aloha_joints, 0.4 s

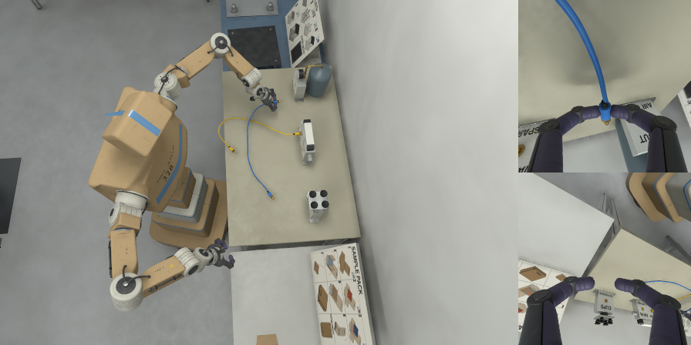R joints -40 122 31 124 -39 4 19, 398 -309 194, 34 29 -89, -65 76 0, 26, tips 0 -21 130, 0 21 131. L joints 95 63 -123 95 -46 -29 40, 462 520 62, 44 29 -85, -26 95 19, 10, tips 0 14 129, 0 -12 130. Torso joints 568. Base. Camera 536 -451 1642, -5 33 -94, 98 19 1
[1.654, 1.092, -2.144, 1.657, -0.803, -0.512, 0.699, 0.08, 0.000, 0.014, 0.129, 0.000, -0.012, 0.130, -0.693, 2.130, 0.536, 2.172, -0.683, 0.063, 0.338, 0.20, 0.000, -0.021, 0.130, 0.000, 0.021, 0.131, 0.568, 0.000, 0.000, 0.000]

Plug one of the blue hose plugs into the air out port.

[1.594, 1.126, -2.152, 1.326, -0.647, -0.329, 0.399, 0.00, 0.000, -0.001, 0.119, 0.000, 0.011, 0.114, -0.694, 2.132, 0.536, 2.170, -0.682, 0.063, 0.339, 0.20, 0.000, -0.022, 0.130, 0.000, 0.021, 0.131, 0.568, 0.000, 0.000, 0.000]
